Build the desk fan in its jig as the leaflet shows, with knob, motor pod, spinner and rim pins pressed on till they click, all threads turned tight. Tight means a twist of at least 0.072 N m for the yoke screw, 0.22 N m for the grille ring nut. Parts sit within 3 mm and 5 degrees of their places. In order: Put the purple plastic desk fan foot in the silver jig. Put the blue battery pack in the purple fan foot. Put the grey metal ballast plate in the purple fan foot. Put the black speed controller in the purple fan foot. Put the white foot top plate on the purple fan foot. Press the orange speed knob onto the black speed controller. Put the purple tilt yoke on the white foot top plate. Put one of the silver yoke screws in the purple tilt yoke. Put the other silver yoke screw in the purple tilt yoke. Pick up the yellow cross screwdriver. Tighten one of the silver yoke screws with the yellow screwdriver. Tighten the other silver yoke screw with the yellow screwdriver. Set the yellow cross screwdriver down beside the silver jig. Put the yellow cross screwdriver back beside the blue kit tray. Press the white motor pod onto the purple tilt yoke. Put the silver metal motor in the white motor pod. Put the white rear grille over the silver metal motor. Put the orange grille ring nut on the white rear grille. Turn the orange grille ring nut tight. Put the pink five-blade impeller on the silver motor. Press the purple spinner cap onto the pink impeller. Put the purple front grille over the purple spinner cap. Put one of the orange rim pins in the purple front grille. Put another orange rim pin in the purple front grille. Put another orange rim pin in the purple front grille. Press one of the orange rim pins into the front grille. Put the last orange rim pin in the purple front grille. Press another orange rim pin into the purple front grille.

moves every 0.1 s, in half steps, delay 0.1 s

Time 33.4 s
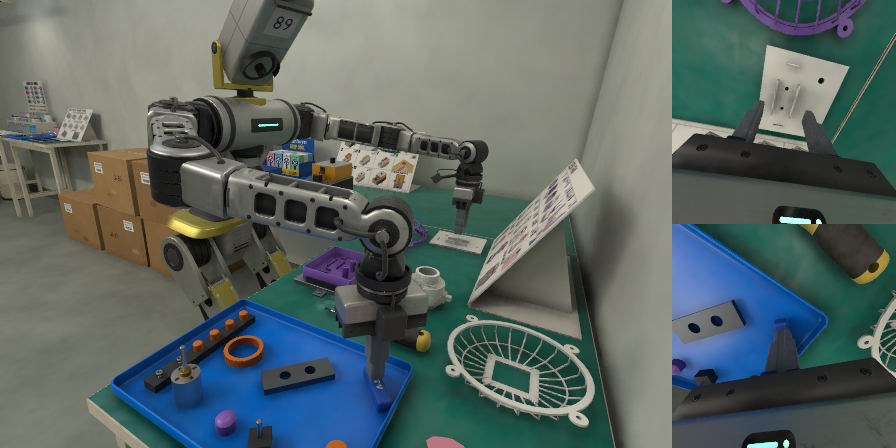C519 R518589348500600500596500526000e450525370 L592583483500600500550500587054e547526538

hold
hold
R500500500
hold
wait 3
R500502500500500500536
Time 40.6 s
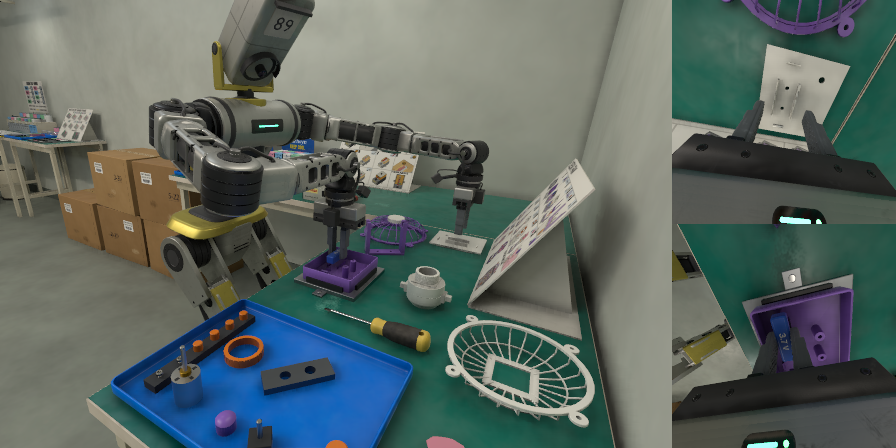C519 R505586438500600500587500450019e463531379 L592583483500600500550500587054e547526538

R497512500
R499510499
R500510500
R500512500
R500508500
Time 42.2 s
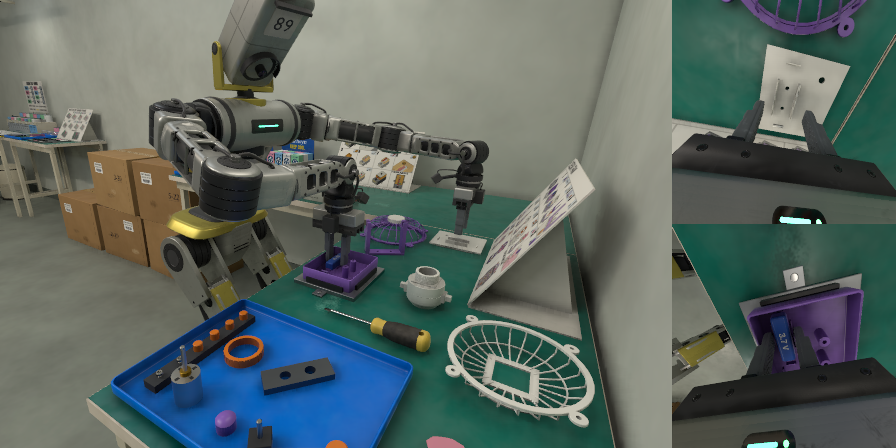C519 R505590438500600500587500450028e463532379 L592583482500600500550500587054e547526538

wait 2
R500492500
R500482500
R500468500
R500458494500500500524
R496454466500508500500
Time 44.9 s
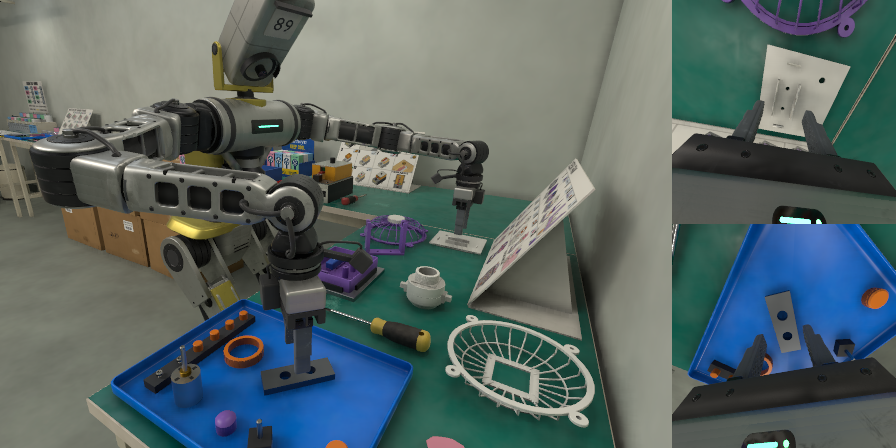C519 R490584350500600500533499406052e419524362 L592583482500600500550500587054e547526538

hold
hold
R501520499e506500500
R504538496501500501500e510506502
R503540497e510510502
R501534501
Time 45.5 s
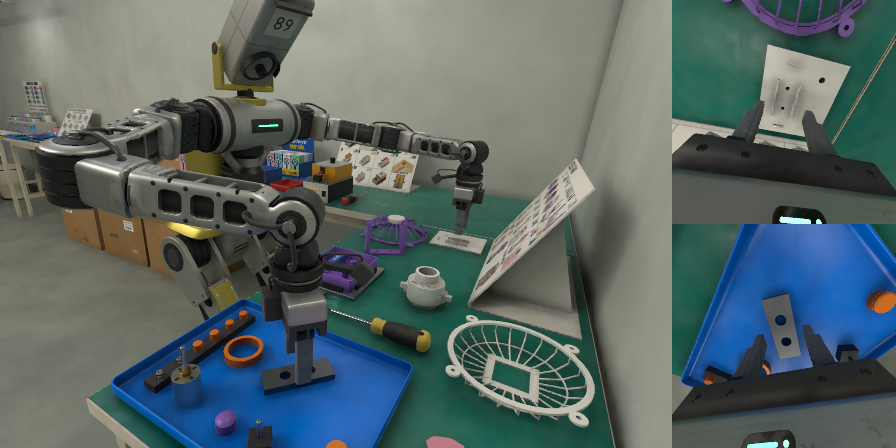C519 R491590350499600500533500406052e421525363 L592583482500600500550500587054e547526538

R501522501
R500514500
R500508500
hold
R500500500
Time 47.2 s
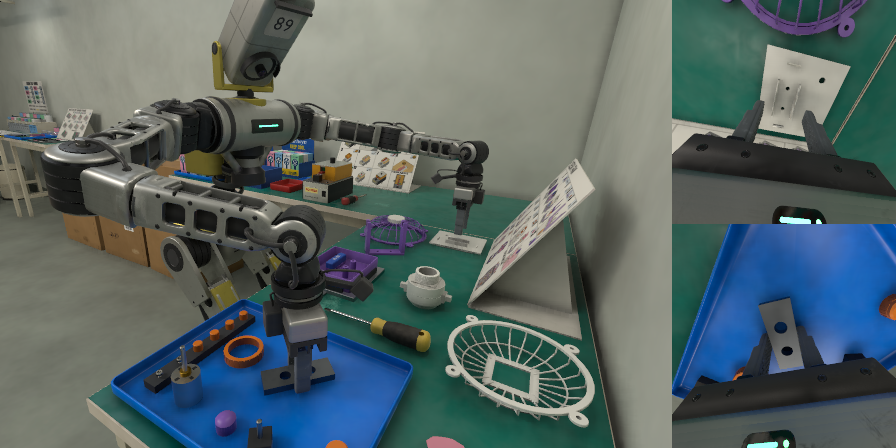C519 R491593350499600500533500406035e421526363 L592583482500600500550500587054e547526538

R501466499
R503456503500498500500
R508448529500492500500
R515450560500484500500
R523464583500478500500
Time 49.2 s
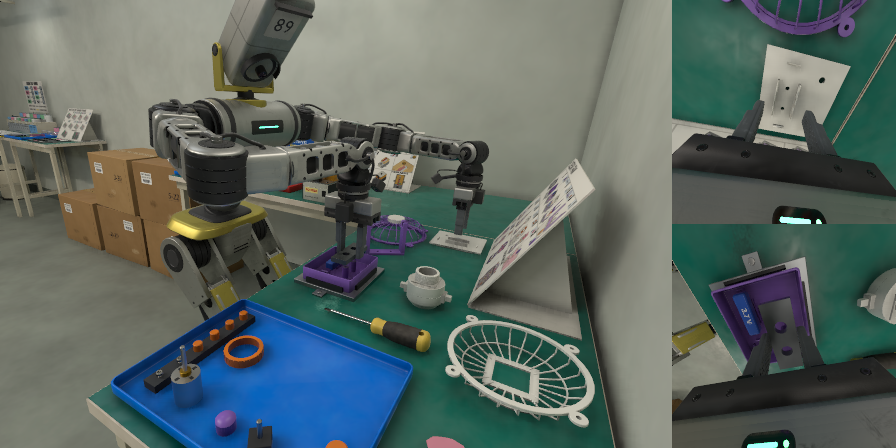C519 R512580426500600500586500449035e460526376 L592583482500600500550500587054e547527538

hold
R499502499500498500500
hold
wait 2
R500500500
R500506500
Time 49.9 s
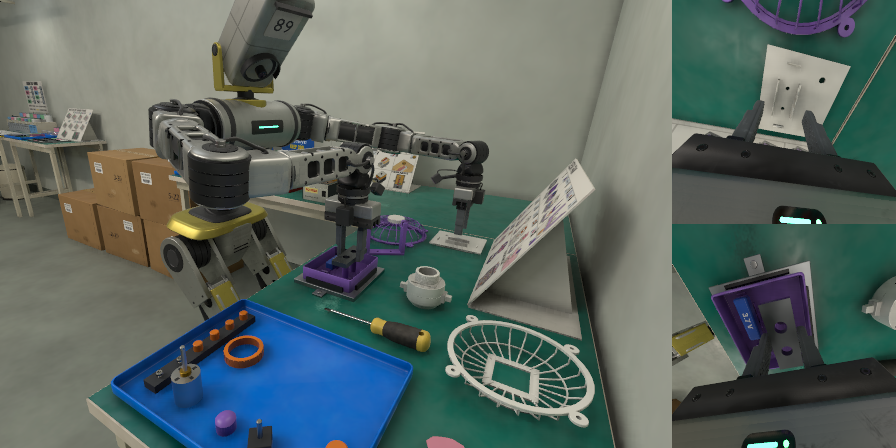C519 R512581427500600500587500450035e460527376 L592583482500600500550500587054e547527538

R500510500
R500510500
R500508500
R500508500
R500510500
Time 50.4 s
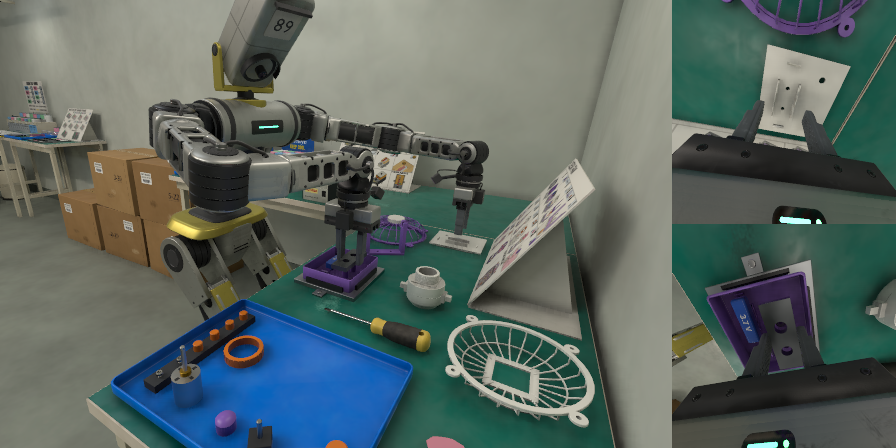C519 R512584427500600500587500450035e460528376 L592583482500600500550500587054e547527538

R500510500
R500510500
R500508500
R499508501
R499510501
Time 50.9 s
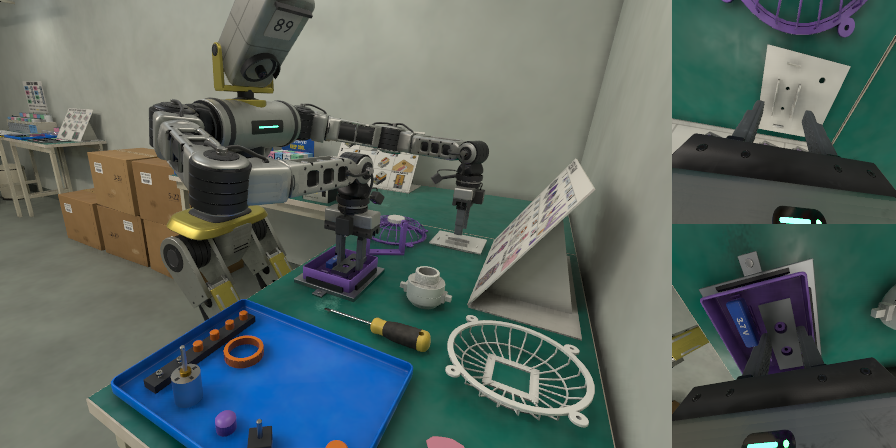C519 R512587427500600500587500450035e460530377 L592583482500600500550500587054e547527538

R500510500
R500510500
R500508500501500501500
R500508500
R500508500
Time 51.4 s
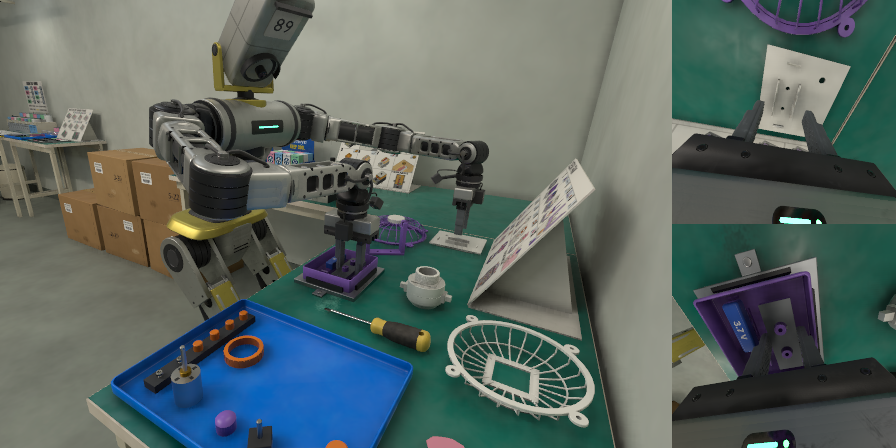C519 R512590427499600500587501450035e460531377 L592583482500600500550500587054e547527538

R500510500
R500508500
hold
R500502500500500500500
hold
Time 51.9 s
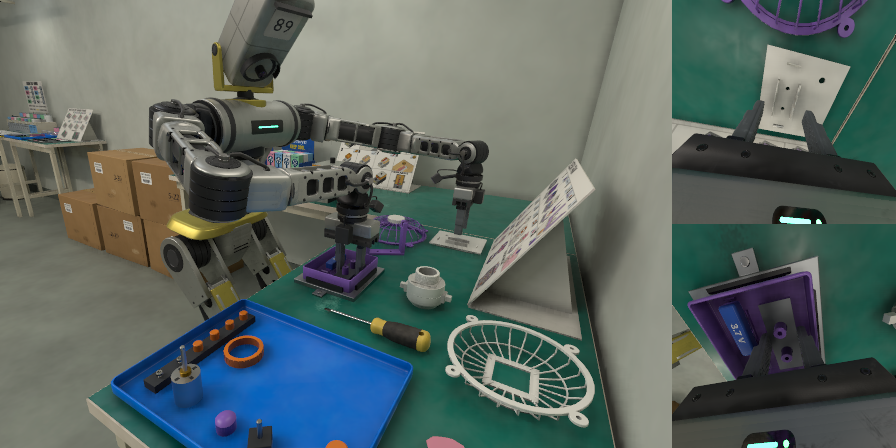C519 R512591427500600500587500450035e460532377 L592583482500600500550500587054e547527538

hold
R500498500
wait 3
R500500500500500500510
R500500500500500500506
hold
hold
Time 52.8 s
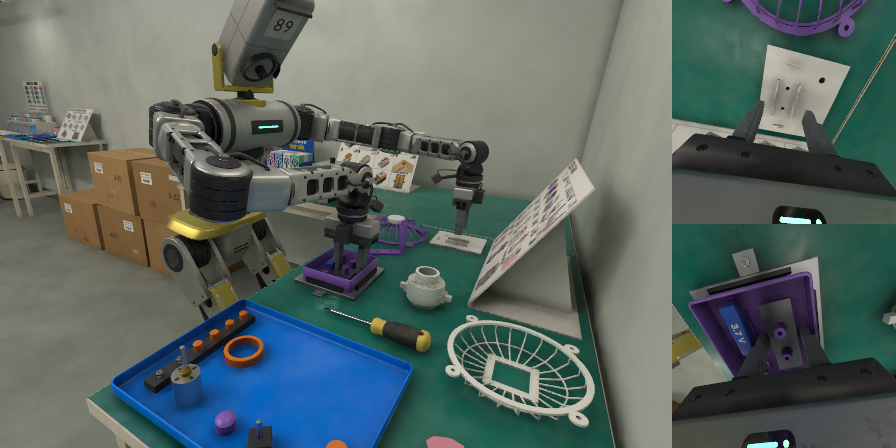C519 R512591427499600500587500450041e460532377 L592583482500600500550500587054e547527538

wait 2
R500492500
R500480500
R500462500
R499448496500498500500
R493448469500494500500
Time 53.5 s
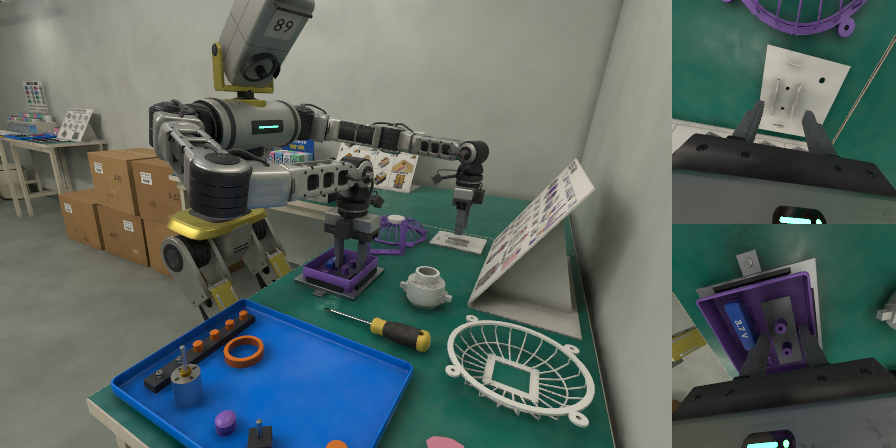C519 R512585427500600500587500450041e460529376 L592583482500600500550500587054e547527538

R484456439500488500500
R477474414500484500500
R476490404500482500500
R474498399500482500500
R474498399500482500500
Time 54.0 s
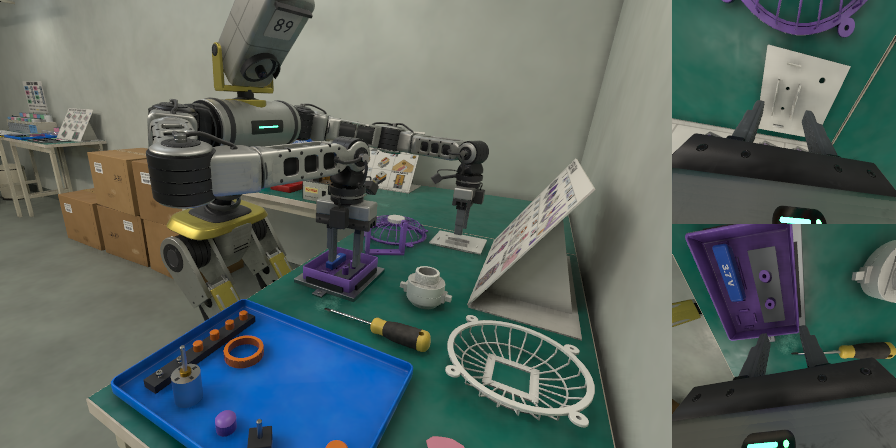C519 R506578407500600500592500462041e444524367 L592583482500600500550500587054e547527538

R474498399500482500500e436486478
R474500399499480501500e440486482
R474500399499480501500e447488487
R474498399500482500500
R474498399500482500500
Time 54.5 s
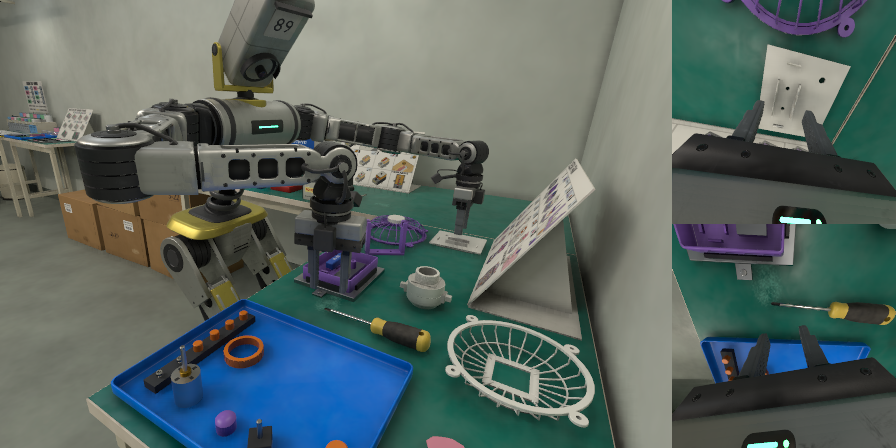C519 R499577380499600500598501478041e428522363 L592583482500600500550500587054e547527538

R474498399499480499500
R474498399499480499500
R474498399500482500500
R474500399499482501500
R472500400499480501500
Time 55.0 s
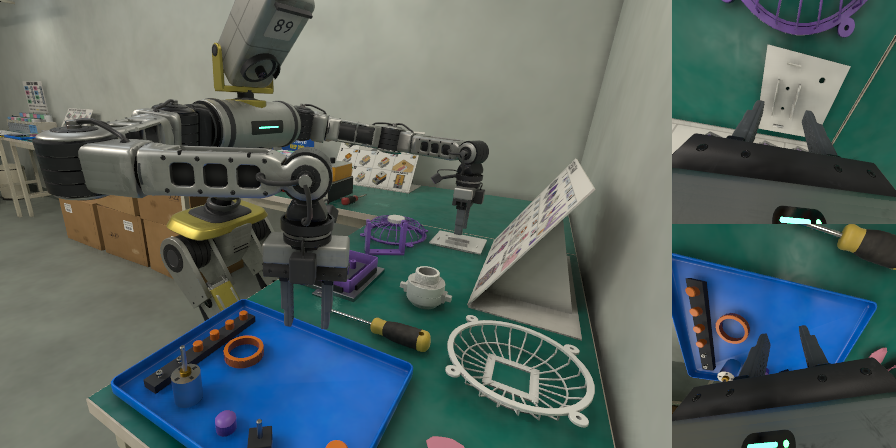C519 R492577353500600501600500495041e420521362 L592583482500600500550500587054e547527538

R472498400499480499500e496490498
R474498401499482499500
R479496413499484499500
R483498431499486501500
R489500453499490501500
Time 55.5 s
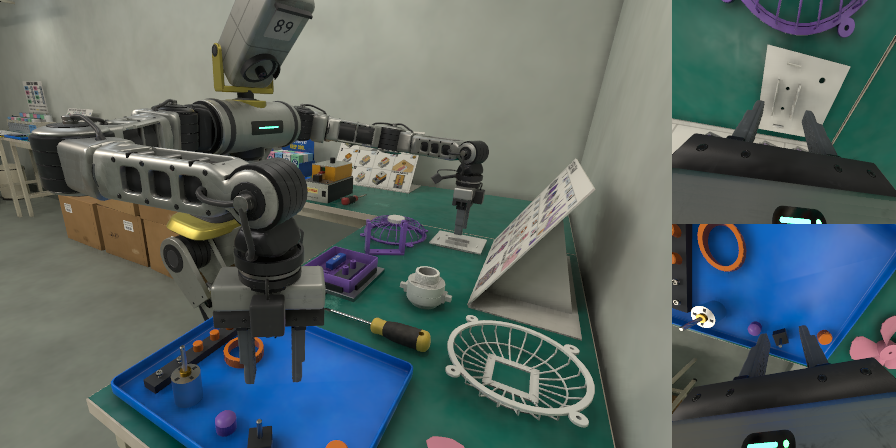C519 R485576328500600501599500512041e422520362 L592583482500600500550500587054e547527538

R495500472
R498500486499498499500
hold
hold
hold
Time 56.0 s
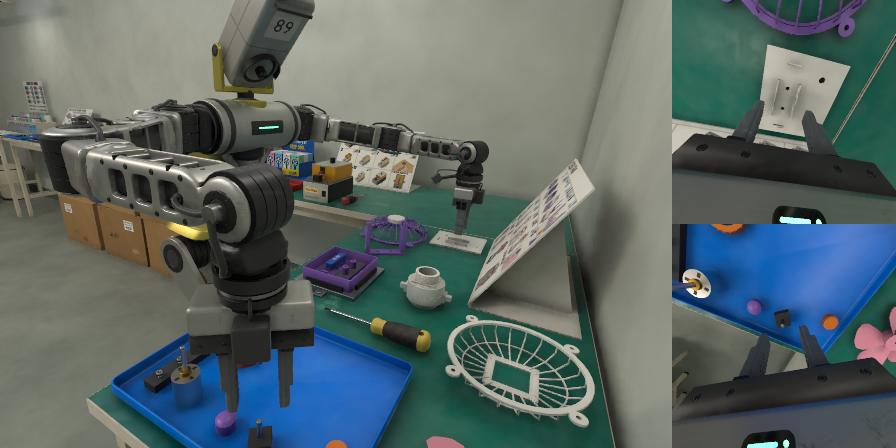C519 R484576323500600500599500515041e423520362 L592583482500600500550500587054e547527538

hold
R497518503
R496538504500498500500
R496550504
R499550501
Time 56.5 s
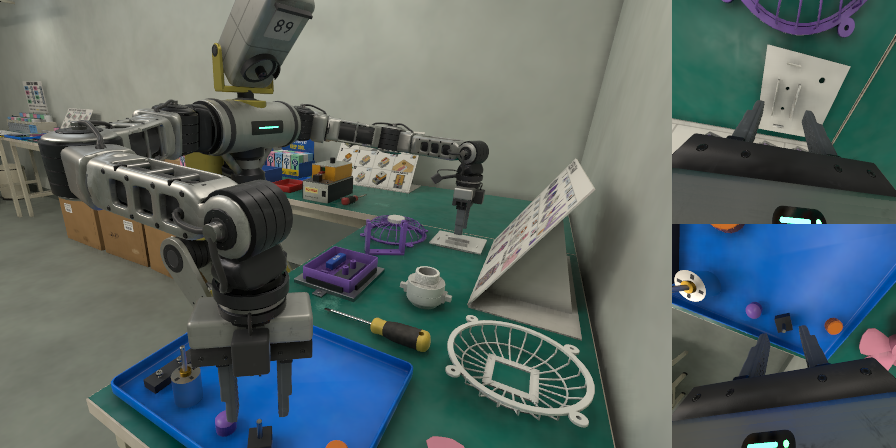C519 R483583323500600500599500516041e423522362 L592583482500600500550500587054e547527538

R500546500
R501540501
R501528501
R500518500
hold
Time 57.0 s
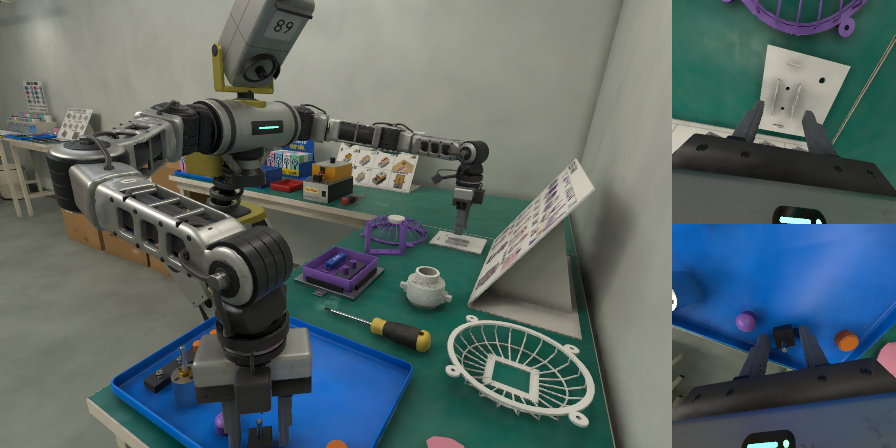C519 R483592323500600500599500516041e424526363 L592583482500600500550500587054e547527538

hold
R500500500500500500460
R500500500500500500460
R500500500500500500467
hold
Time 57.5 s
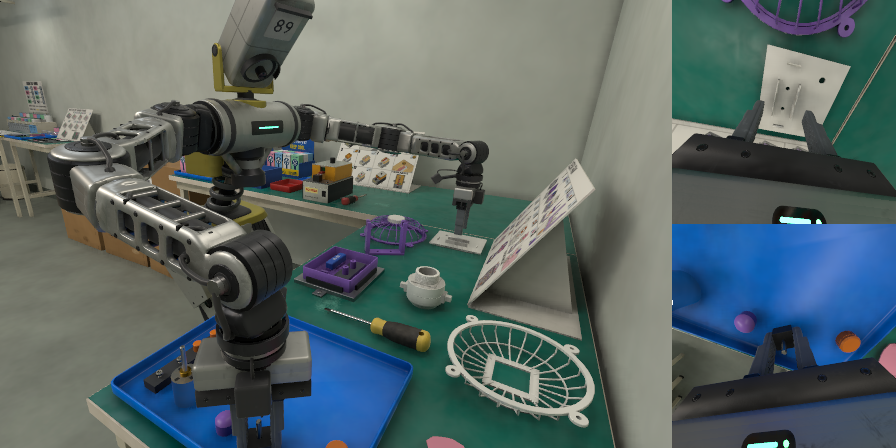C519 R483592323500600500599500516025e424526363 L592583482500600500550500587054e547527538

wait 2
R500492500
R500482500
R500468500
R500458506501502501500
R504454534501508501500
R509456568500512500500e472480496
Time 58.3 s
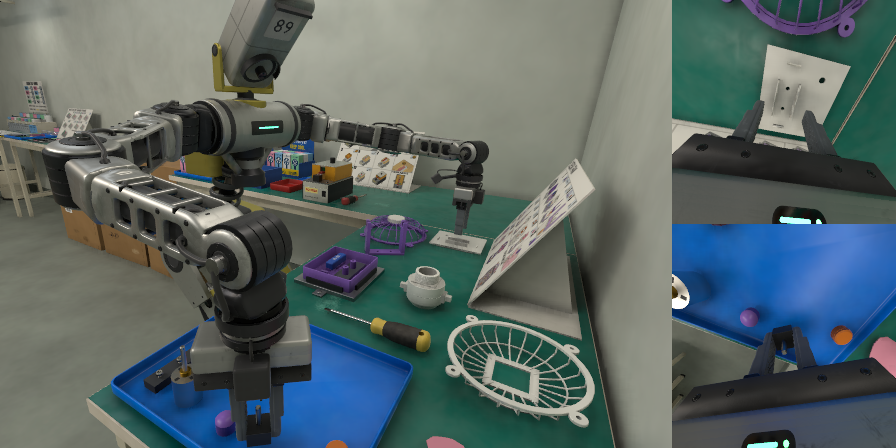C519 R483585325500600500599500515025e422523362 L592583482500600500550500587054e547527538

R512470592500518500500e466484499
R512486607500520500500e475492499
R515496612501522501500e486496500
R515494612503522500500
R515494612503522500500
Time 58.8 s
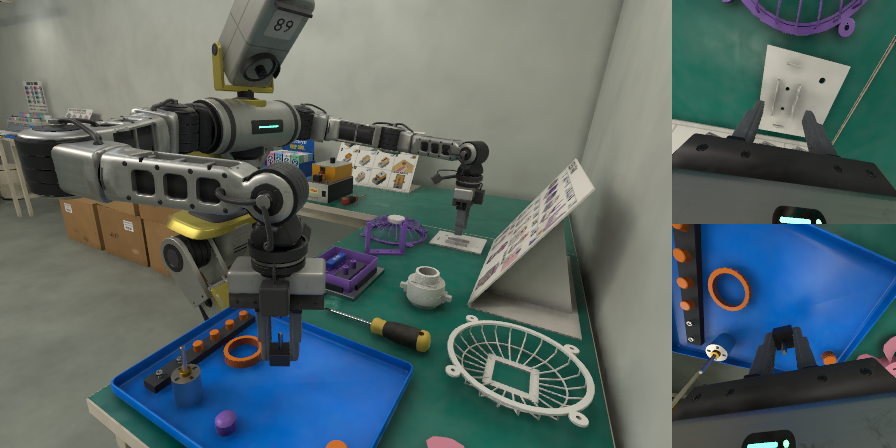C519 R487579351500600499600500498025e416521362 L592583482500600500550500587054e547527538

R513496614501522501500
R513496614501522501500
R515496612501522501500
R515494612501522501500
R515494612501522499500
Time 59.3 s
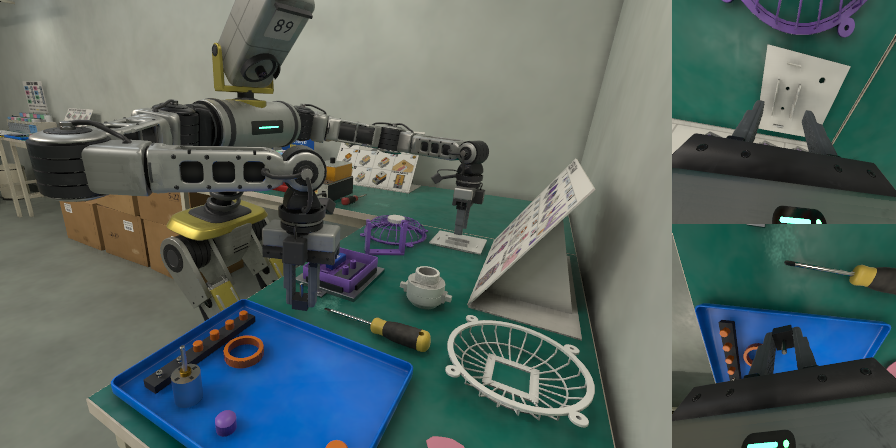C519 R491578380499600499597501477025e423522362 L592583482500600500550500587054e547527538

R515494612501522499500e556502508
R512496612501522501500e569500512
R515494612501522501500
R513498608500520500500
R512512595500518500500
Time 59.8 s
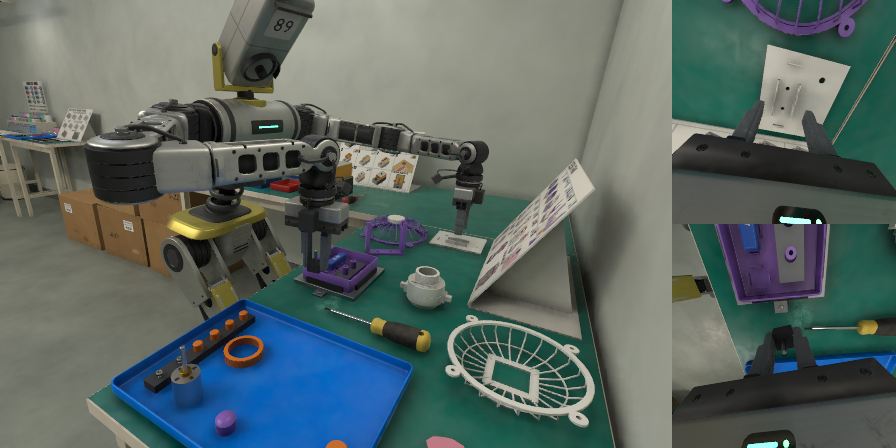C519 R495576410499600500591500459025e441524366 L592583482500600500550500587054e547527538

R507530575501516501500
R504536543
R502532514501502499500
R501524501
R499516499
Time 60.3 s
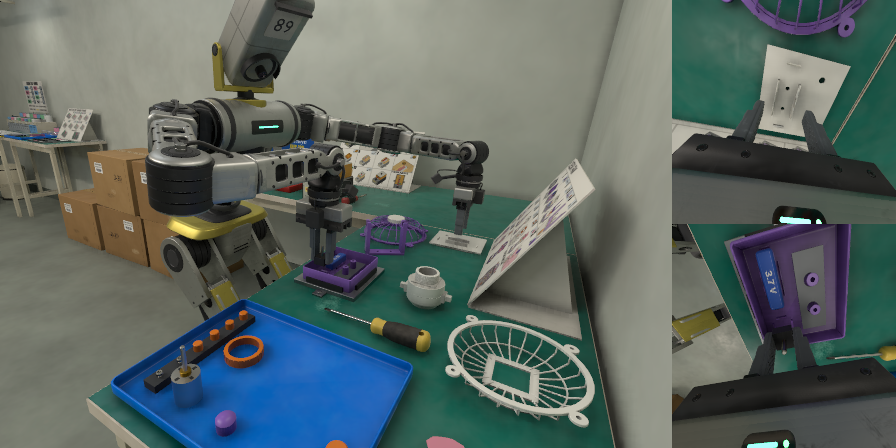C519 R496583424499600500587501451025e449529370 L592583482500600500550500587054e547527538

hold
hold
hold
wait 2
R501502499
R500506500500502500500
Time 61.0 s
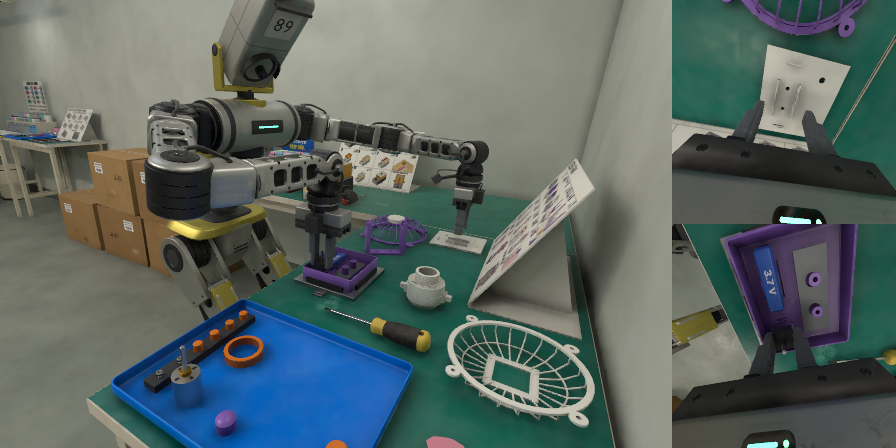C519 R496585423500600500587500451025e448529370 L592583482500600500550500587054e547527538

R501510501
R501510501499502499500
R500510500
R499510501
R499510501
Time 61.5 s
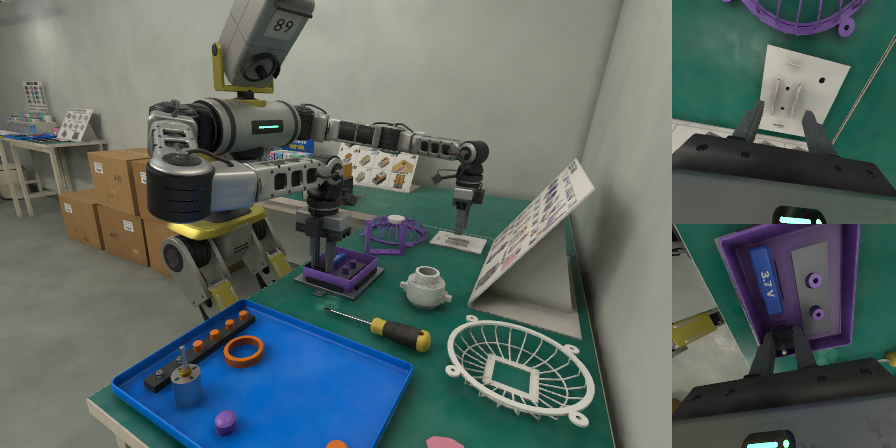C519 R496587424500600500586500450025e448531370 L592583482500600500550500587054e547527538

R500510500
R500510500
R500510500
R500512500
hold
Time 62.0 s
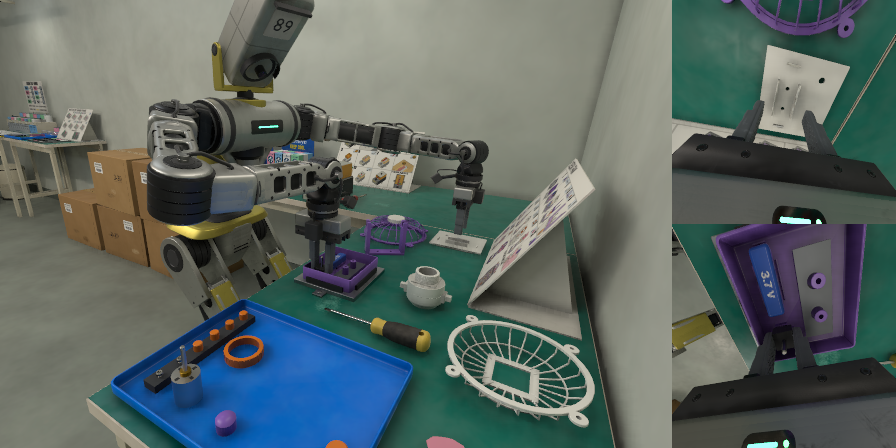C519 R496589424500600499586499450025e448531370 L592583482500600500550500587054e547527538

R501494499
hold
hold
hold
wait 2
R501494499
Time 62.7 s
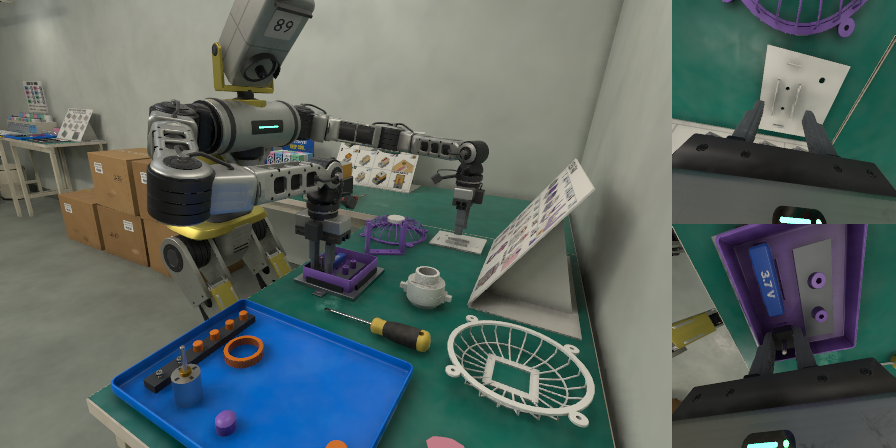C519 R496589424500600500586500450025e448531370 L592583482500600500550500587054e547527538

R501488499
R500486500
R499490501
hold
hold
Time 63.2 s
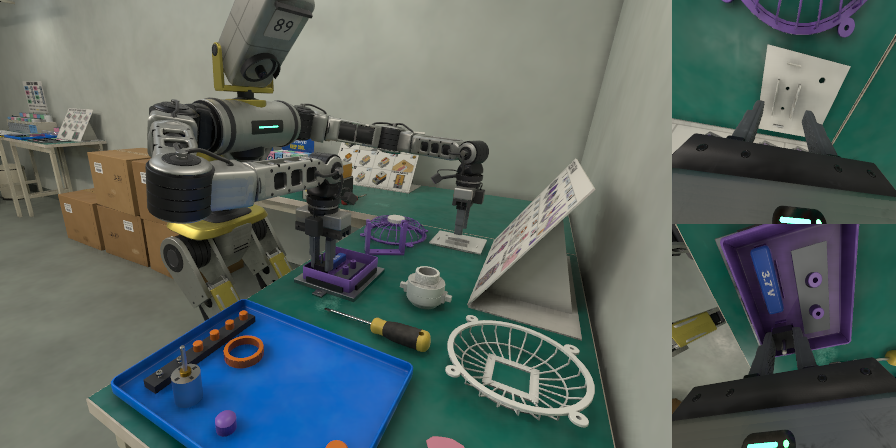C519 R496586424500600499586500450025e448530370 L592583482500600500550500587054e547527538

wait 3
R500502500
R500506500
R499510501
R499510501
R500508500
R500508500
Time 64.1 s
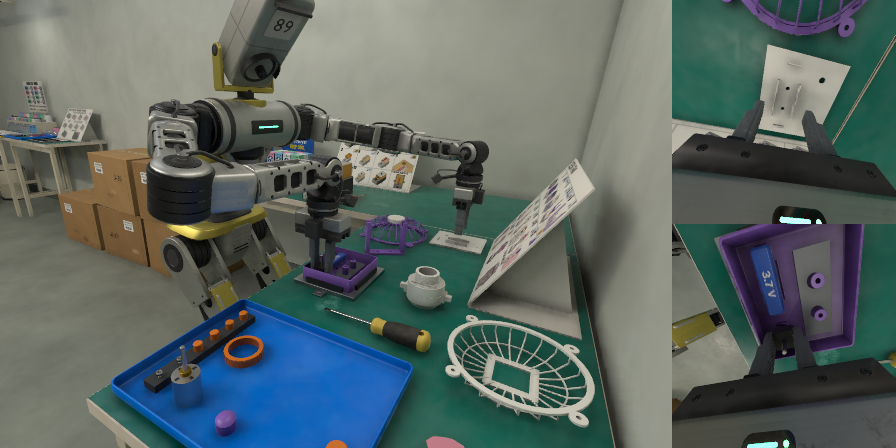C519 R496588424500600500586500450025e448531370 L592583482500600500550500587054e547527538

R500510500
R500510500
R500510500
hold
hold
R500500500
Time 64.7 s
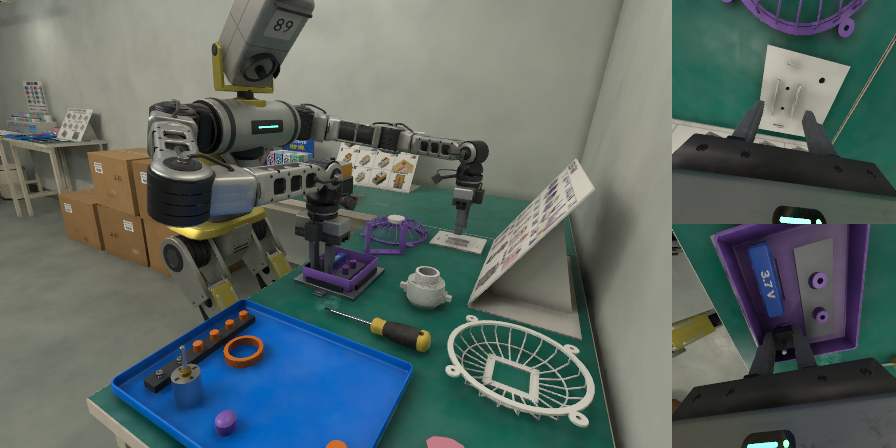C519 R496589424500600499587500450025e448532370 L592583482500600500550500587054e547527538

hold
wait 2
R500500500500500500510
R500500500500500500509
hold
hold
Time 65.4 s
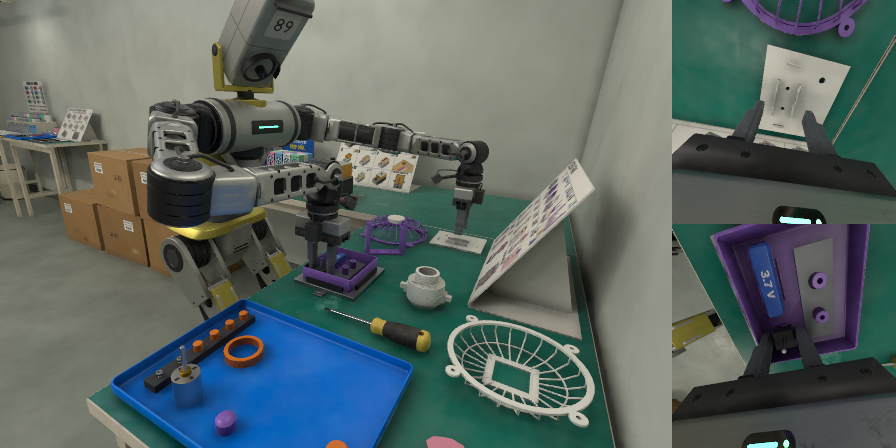C519 R496589424500600499587500450034e448532370 L592583482500600500550500587054e547527538

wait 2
R500490500 L497518503
R500476500 L496534504
R500452500 L498540504
R500436494 L499532501
R494438470 L499522499
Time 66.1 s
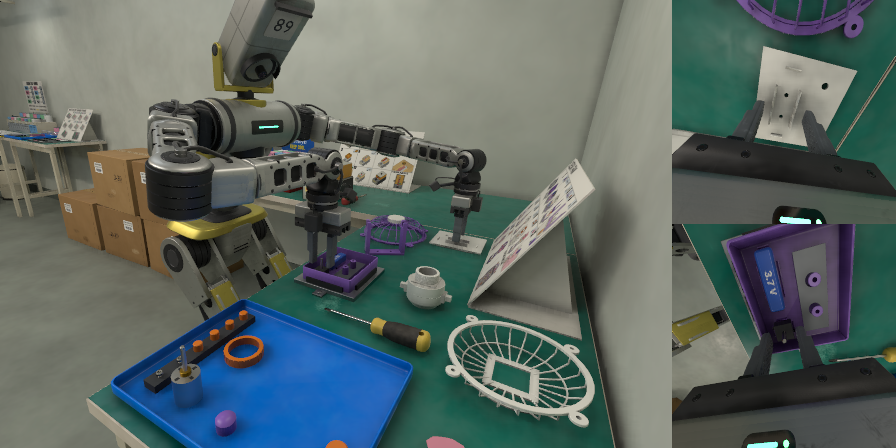C519 R496580423500600499586500450034e448528370 L591590483500600500550500587054e546530539

R488452443 L500514500499500499460
R483472420 L500508500499500499460
R479486407 L500502500500500500460
R478494403 L500502500500500500490
R478496403 L500502500500500500490
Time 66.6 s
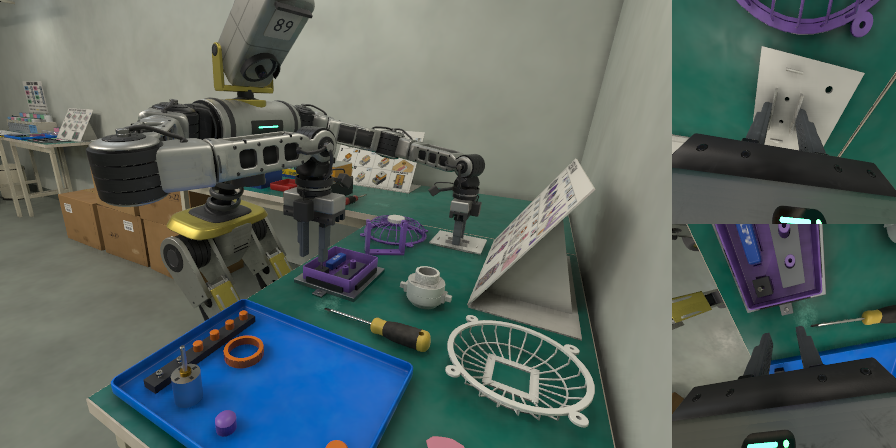C519 R491573403500600500587500450034e431523363 L591592483500600500550500587034e546530539

R479496402500500500500 L500502500500500500490
R479494402
R478494403
R479496407500500500500e449484498
R481496422
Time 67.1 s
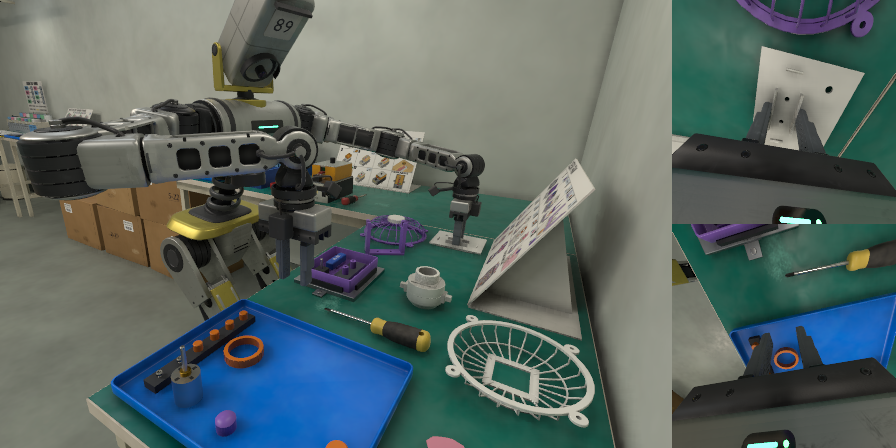C519 R485572377500600501587500450034e415520362 L591592483500600500550500587034e546531539

R487496439
R493498460
R495500477
R496500490
R499500496
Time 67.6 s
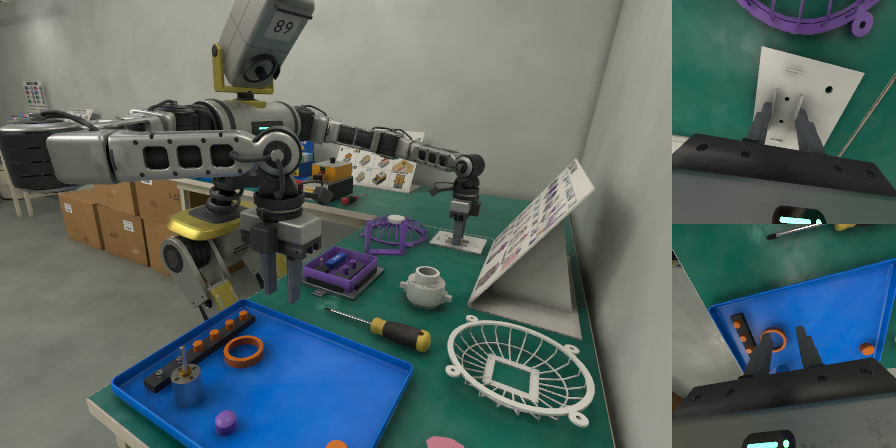C519 R483571367500600500587500450034e411519362 L591592483500600500550500587034e546531539

hold
hold
hold
L500478500
L499452499500498500500
L489422491500492500500
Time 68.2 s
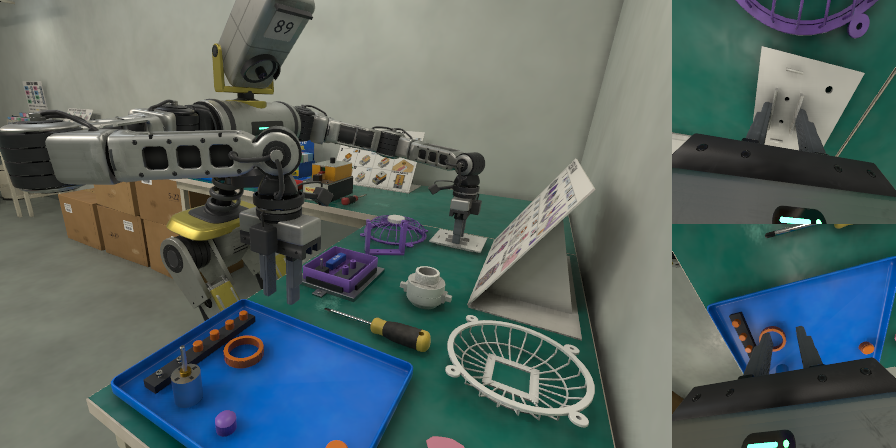C519 R483571367500600500587500450034e411519362 L591587483500600500549500587034e546529540

L475410482500486500500
L456416467500476500500
L441430457501466501500
L432442451501462501500
L431448450500462500500
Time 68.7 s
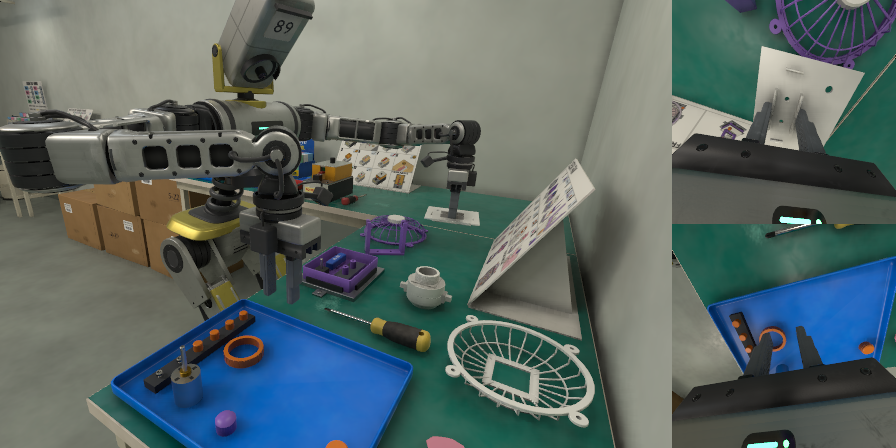C519 R483571367500600500587500450034e411519362 L579567474500600500527499596034e547522538

L431464452499462501500
L434478452499462501500
L434492452500462500500
L432498451500460500500
L432500451501460501500
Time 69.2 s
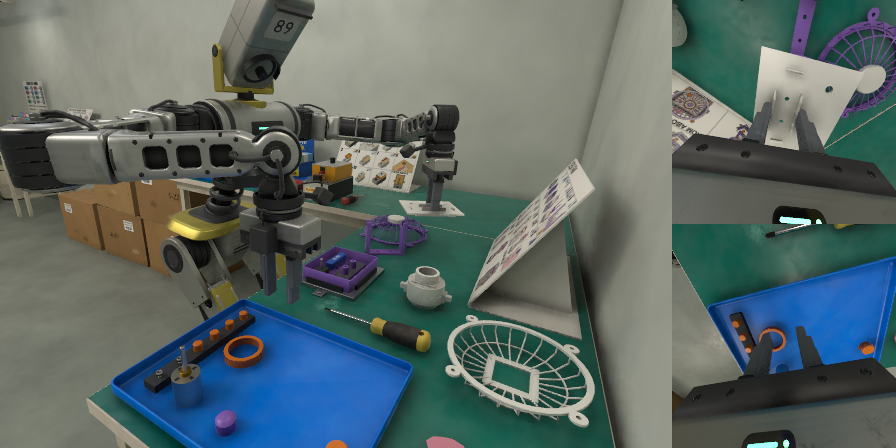C519 R483571367500600500587500450034e411519362 L561562461501600500492500600034e548521531

L432500451500462503500
L431500452499462501500
L431500452500462500500e494492456
Re500502500 L432500451500460500500e493478452
L432500451500460500500e492482450
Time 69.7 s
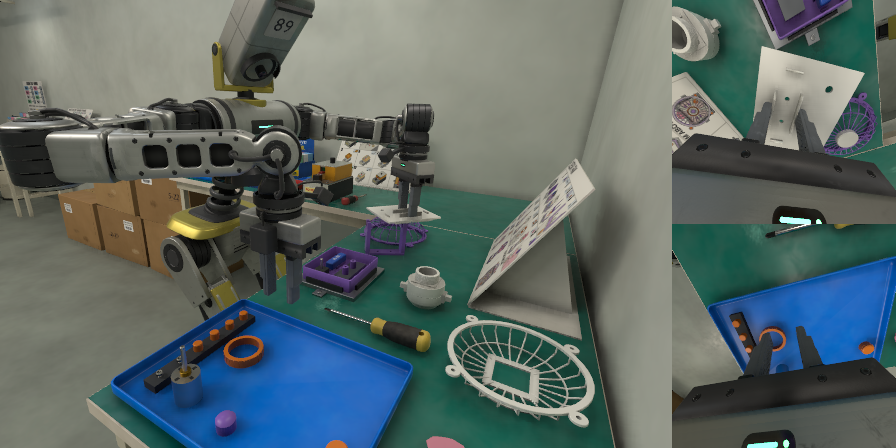C519 R483571367500600500587500450034e411519362 L542562448500600500457500590034e546519519

L434500452500462500500
L432498451500462500500
L434502452500460500500
L434508452499460501500
L434522452499462501500
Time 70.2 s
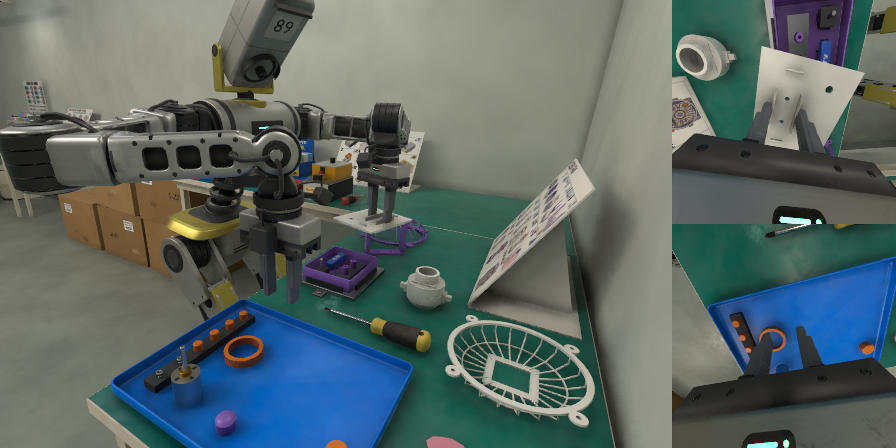C519 R483571367500600500587500450034e411520362 L524563435500600500428499569034e542519504

L434538452500464500500
L446550460500470500500
L463552472499478499500
L481542488500488500500
L493526496
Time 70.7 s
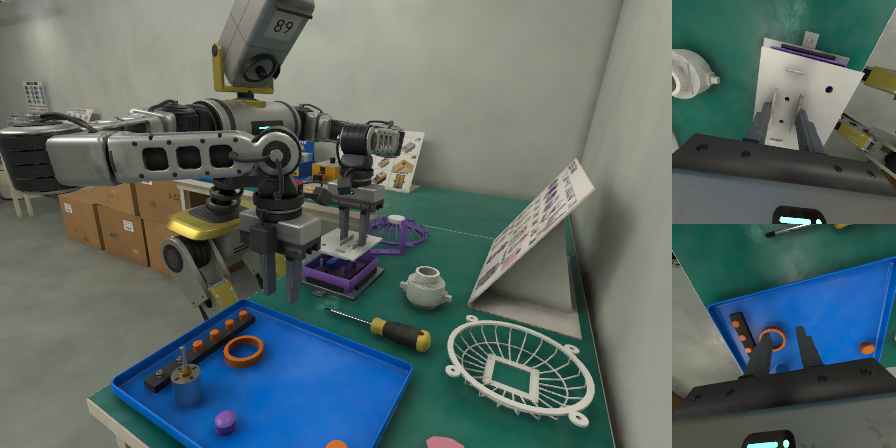C519 R483571367500600500587500450034e411520362 L512574427500600501414500550034e536525494

L499512499
hold
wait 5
L500498503
hold
L499498501
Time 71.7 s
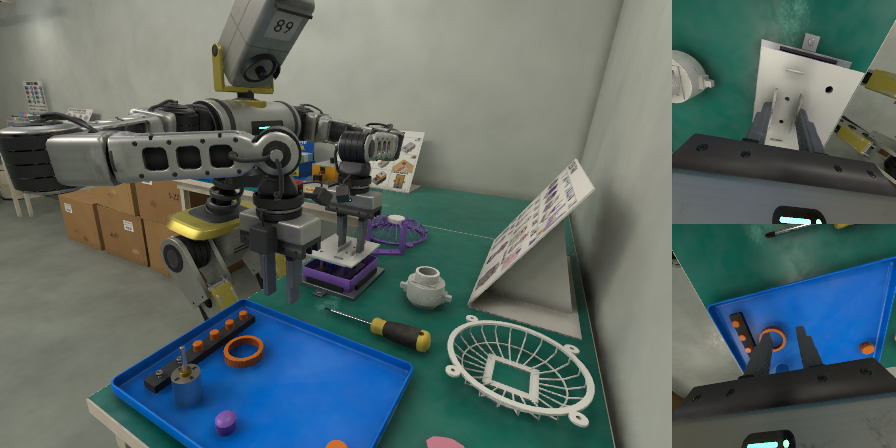C519 R483571367500600500587500450034e411520362 L512576427500600501414499550034e536525494

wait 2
L500502500
L499506501499500499500
L499510501
L499510501
L500510500
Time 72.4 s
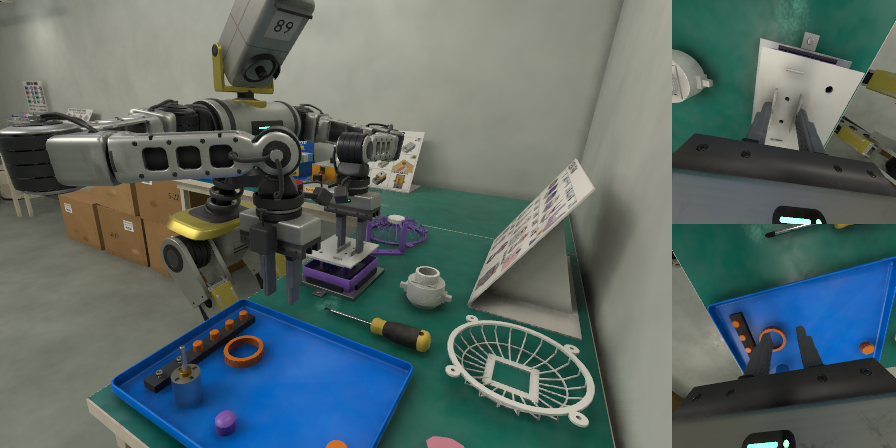C519 R483571367500600500587500450034e411520362 L511577427500600500414500550034e536526495

L500510500499500499500
L499512501
L500512503
L501510501
L500510500
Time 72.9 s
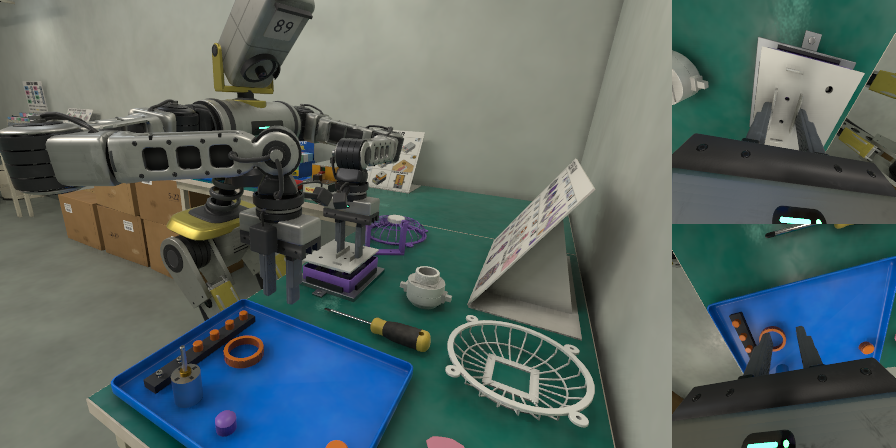C519 R483571367500600500587500450034e411520362 L511580427501600499414501550034e536528495

L500510500
L500510500
L500510500
L500510500
L500510500
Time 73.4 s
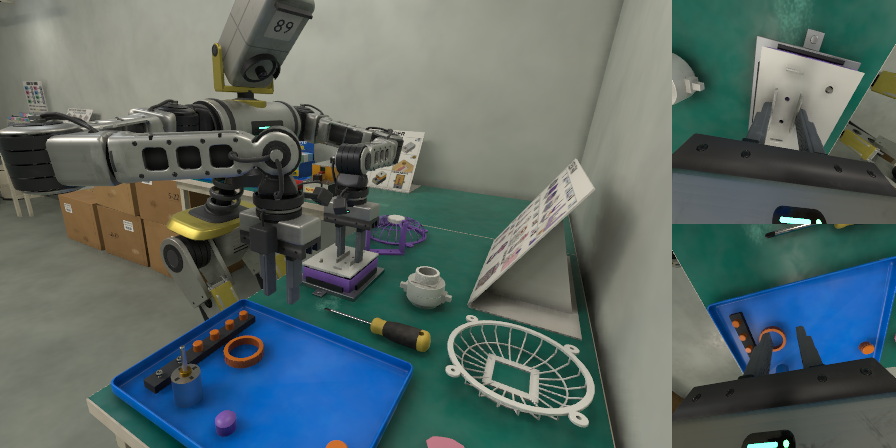C519 R483571367500600500587500450034e411520362 L512582427501600500414501550034e536529495

L500506500
hold
hold
L500500500500500500500
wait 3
L500500500500500500510
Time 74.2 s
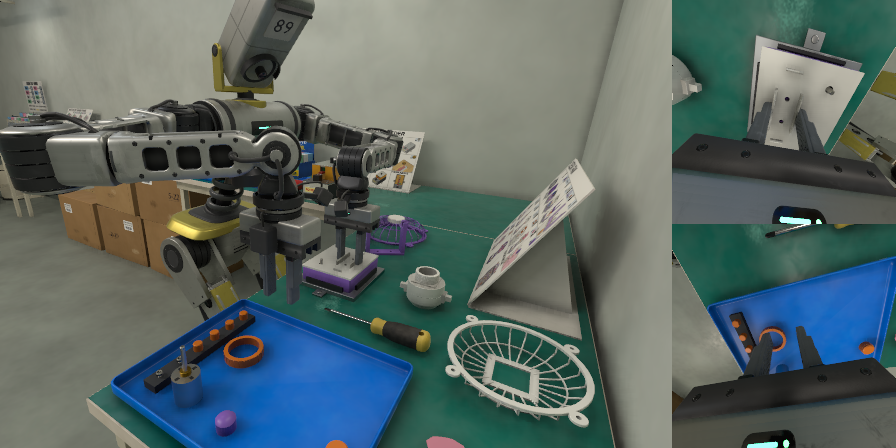C519 R483571367500600500587500450034e411520362 L512583427500600500413500550034e536529495

hold
hold
hold
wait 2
L500488500499500499500
L500478500
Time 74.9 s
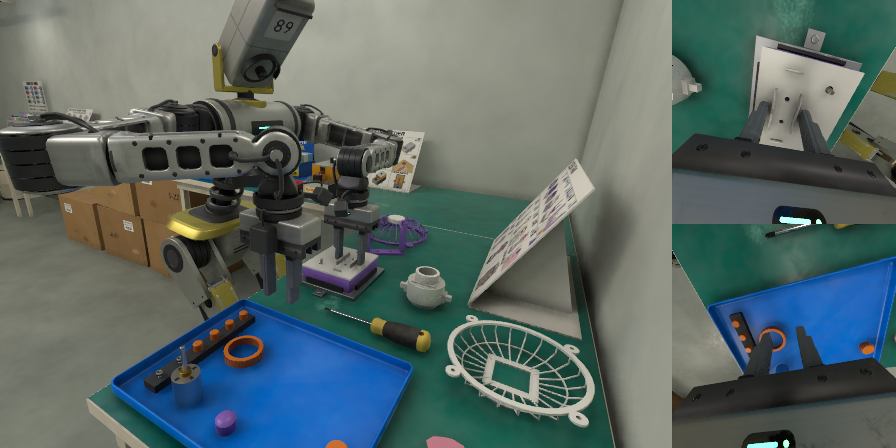C519 R483571367500600500587500450034e411520362 L511582427501600500414501550044e536529495

L500470500
L500470500
L500478500
L499486501
hold
